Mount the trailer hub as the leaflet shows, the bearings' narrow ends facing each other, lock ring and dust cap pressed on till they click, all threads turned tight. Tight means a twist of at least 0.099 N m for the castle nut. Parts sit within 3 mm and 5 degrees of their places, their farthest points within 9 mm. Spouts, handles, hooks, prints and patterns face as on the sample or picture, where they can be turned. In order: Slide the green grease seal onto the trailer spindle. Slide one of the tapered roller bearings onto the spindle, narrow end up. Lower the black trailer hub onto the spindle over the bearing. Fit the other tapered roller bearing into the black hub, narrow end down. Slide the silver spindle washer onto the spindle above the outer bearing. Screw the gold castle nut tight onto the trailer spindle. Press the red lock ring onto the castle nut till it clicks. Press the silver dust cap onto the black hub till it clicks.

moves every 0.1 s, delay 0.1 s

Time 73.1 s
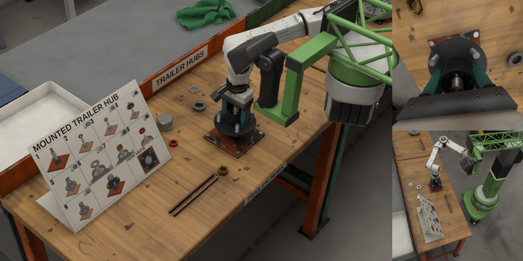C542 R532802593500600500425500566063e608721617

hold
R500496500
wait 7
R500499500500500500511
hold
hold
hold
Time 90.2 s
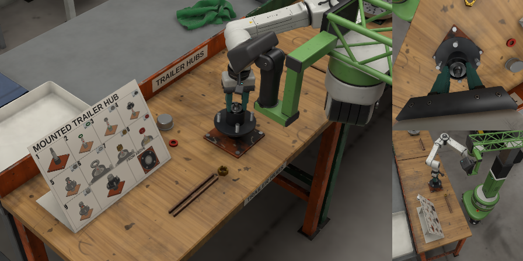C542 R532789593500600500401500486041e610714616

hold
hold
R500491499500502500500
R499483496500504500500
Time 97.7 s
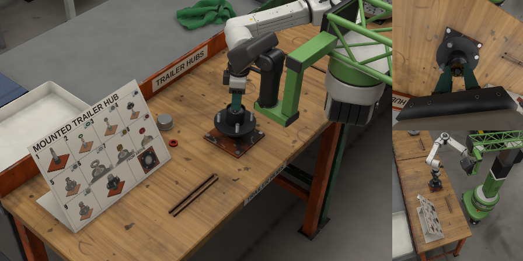C542 R532787593500600500487500401029e610713616

R500499500500554500500
R500499500500556500500
R500499500500556500500
R500499500500556500500
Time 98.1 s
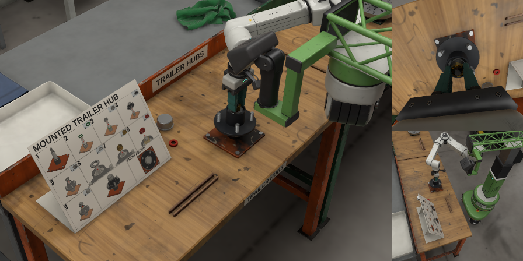C542 R532787593500600500424500435029e609712616

R500499500500555500500
R500499500500555500500
R500499500500556500500
R500499500500556501500
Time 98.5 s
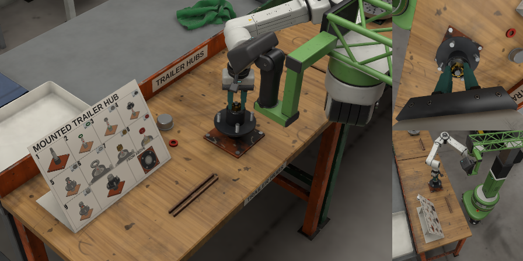C542 R532787593500600500401500512029e609709615

R500499500500556501500
R500499500500556500500
R500499500500556500500
R500499500500555500500
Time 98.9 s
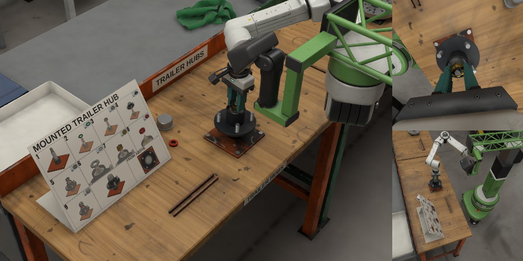C542 R532788593500600500443500582029e608707615

R500499500500555500500
R501499500500556500500
R501499500500556500500
R500499500500556500500
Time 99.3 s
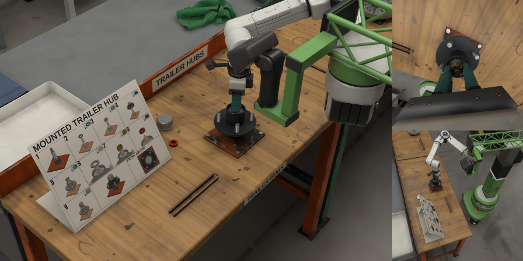C542 R532788593500600500522500597029e608704614

R500499499500556500500e499495499
R500499499500556500500
R500499500500555500500
R500499500500555500500
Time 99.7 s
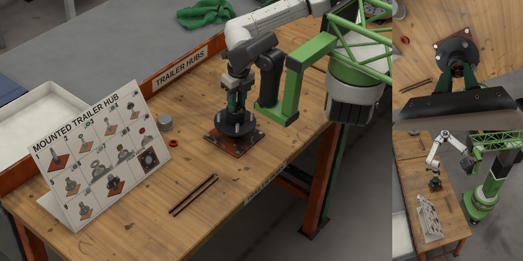C542 R532788593500600500587500549029e607701614

R500499499500556500500
R500499499500556500500
R500499499500556500500
R500499499500555500500
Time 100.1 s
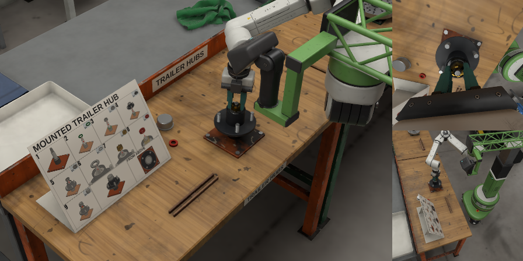C542 R532788593500600500595500468029e606697613

R500499499500549500500
R500499500500541500500
R500499500500525500500
hold
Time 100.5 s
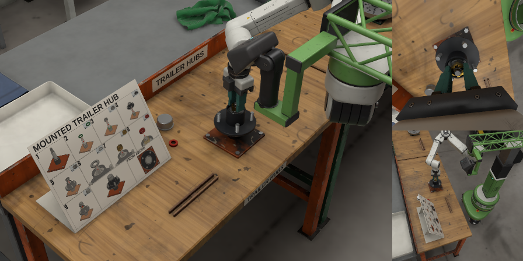C542 R532788593500600500549500413029e604693611

hold
R500499499500500500500
hold
hold
R500499500500500500513
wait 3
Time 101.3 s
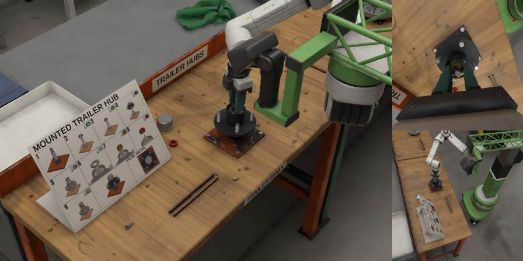C542 R532788593500600500542500409029e604692611

hold
hold
R500500500500496500500
R500500499500477500500
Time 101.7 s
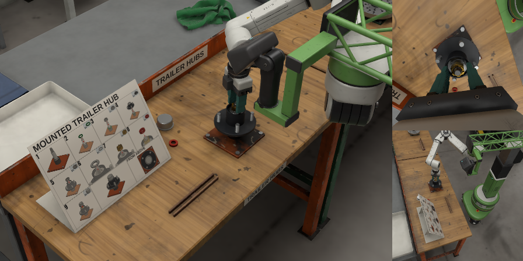C542 R532788593500600500542500409042e604692611

R500499499500456500500
R501499500500446500500
R500500500500445500500
R500500500500444500500
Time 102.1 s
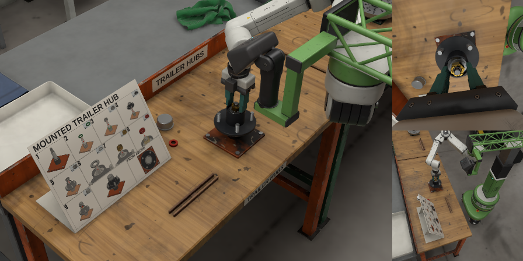C542 R532787593500600500583500444042e605695612

R500500500500444500500
R500500500500444500500
R500500500500444500500
R500500500500445500500
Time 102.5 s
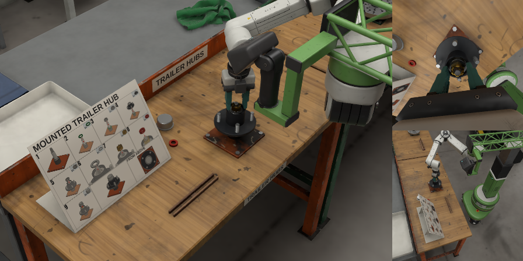C542 R532788593500600500597500524042e606700613

R500499500500445501500
R500500500500444501500
R501500500501444500500
R500499500501444500500
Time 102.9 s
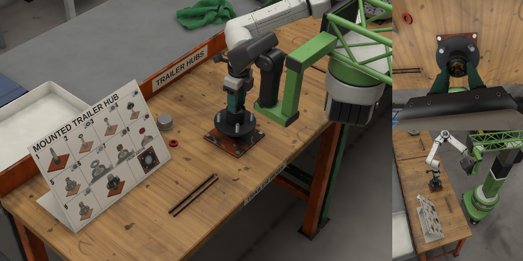C542 R532788593500600500547501588042e608704614

R500499500500444500500
R500500500500445500500
R500500500500445500500
R500500499500444500500
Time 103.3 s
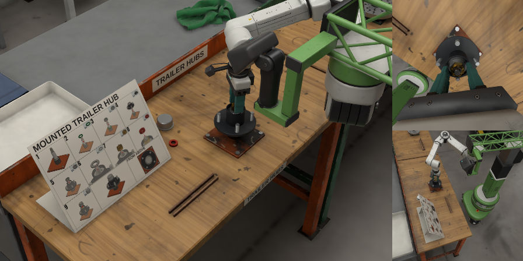C542 R532788593500600500467500594042e608706615

R500500500500444500500
R500499500500444500500
R500499500500445500500
R500500499500445500500
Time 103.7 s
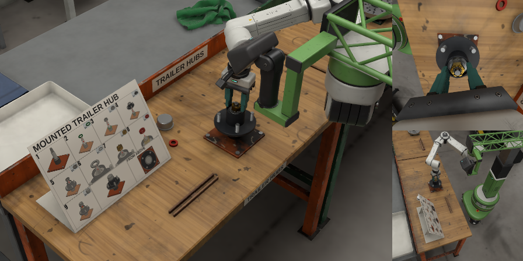C542 R532787593500600500408500538042e609709615

R500500500500444500500
R500500500501444500500
R500500500501446500500
R500500500500454500500
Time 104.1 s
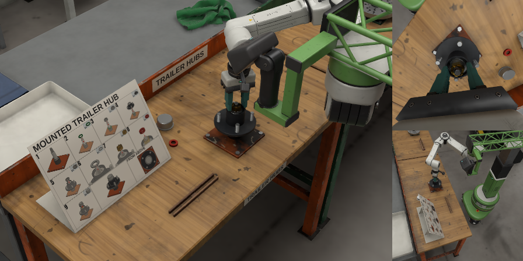C542 R532788593500600500409500458042e609711616

R501499500500466500500
R501499500500481500500
hold
hold
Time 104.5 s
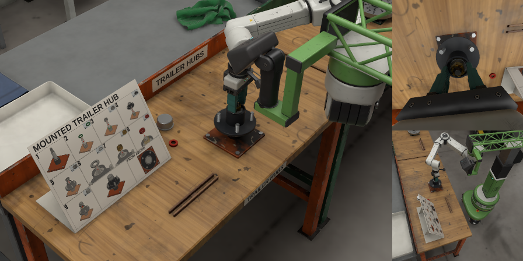C542 R532787593500600500442500418042e610712616

hold
R500500499500500500482
hold
hold
hold
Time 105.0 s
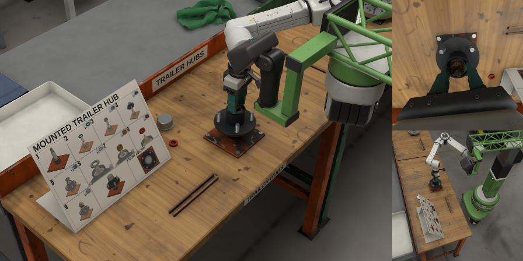C542 R532788593500600500443500418041e610712616

hold
hold
R500500500500513500500
R500500500500535500494
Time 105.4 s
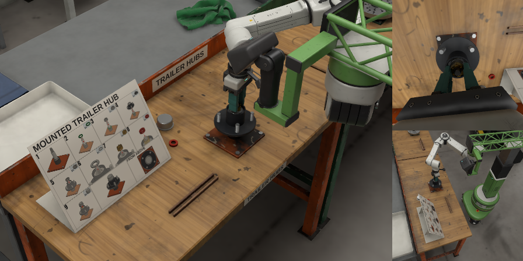C542 R532788593500600500443500418029e610712616

R500500500500550500500
R500500500500555500500
R500500500500556500500
R500500500500556500500
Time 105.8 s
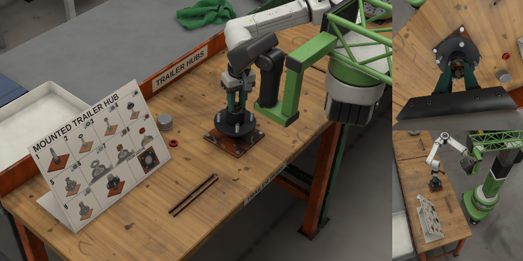C542 R532788593500600500405500469029e609711615

R500500500500555500500
R500500500500555500500
R500500500500556500500
R500500500500556500500
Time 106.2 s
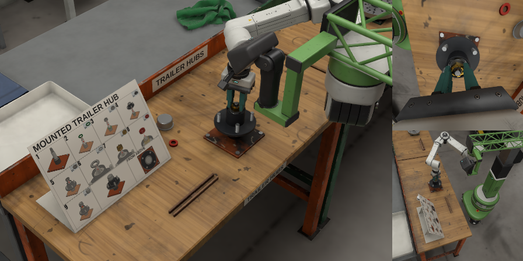C542 R532788593500600500413500549029e608709615

R500500500500556500500
R501500500500556501500
R501500500500556501500
R501500500500556500500
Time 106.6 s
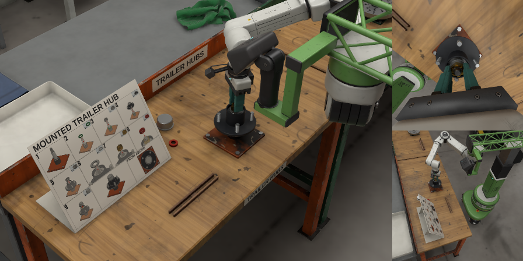C542 R532788593500600500479500598029e608706615

R501500500500555500500
R501500500500555500500
R501500499500556500500
R500500499500556500500
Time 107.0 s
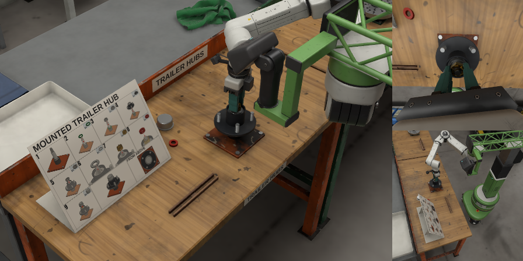C542 R532788593500600500558500582029e607703614

R500500499499556500500
R500500499499556500500e499495499
R500500499500555500500
R500500499500555500500
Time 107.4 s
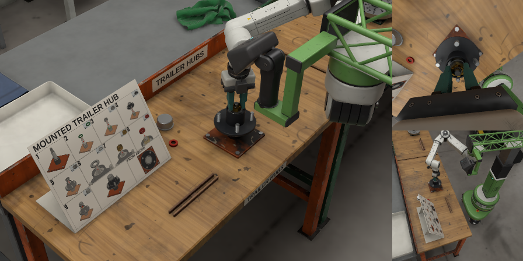C542 R532788593500600500599500512029e606700613

R500500499500556500500
R500500499500556500500
R500500499500550500500
R500500499500540500500
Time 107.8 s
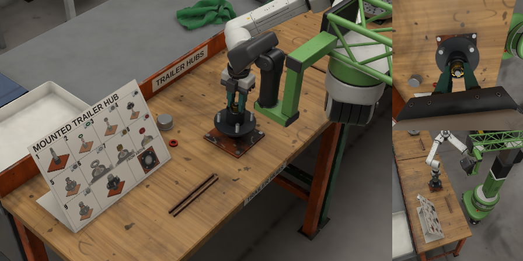C542 R532788593500600500575500434029e605696612

R500500499500527501500
hold
R500500500500503500500
hold
